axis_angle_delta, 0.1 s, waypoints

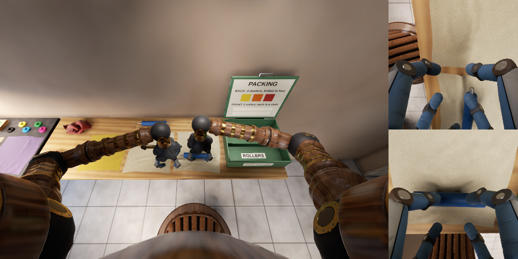R 477 -30 75, -1 0 -100, -71 -70 1, 71, tips 0 -45 179, 45 0 178, 0 45 178, -45 0 178. L 438 137 79, 0 0 -100, 71 70 0, 69, tips 0 45 179, 44 0 179, 0 -44 179, -44 0 179. Base. Head 0 56. Camera 107 1 874, 56 0 -83, 0 -100 0

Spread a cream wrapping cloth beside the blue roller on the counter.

right position: 0.6 0.8 -1.2; rotation: 0.20 -0.36 0.91 0.9; gripper: 8.0; thumb: 0.0 -0.4 0.0; index: 0.5 0.0 0.0; middle: 0.0 0.5 0.0; ring: -0.5 0.0 0.0
left position: 0.0 0.5 0.1; rotation: 0.32 -0.12 -0.94 0.3; gripper: 7.9; thumb: 0.0 0.5 0.0; index: 0.6 0.0 0.0; middle: 0.0 -0.6 0.0; ring: -0.6 0.0 0.0
base: 0.0 0.0 0.0
head: 0.4 -0.1
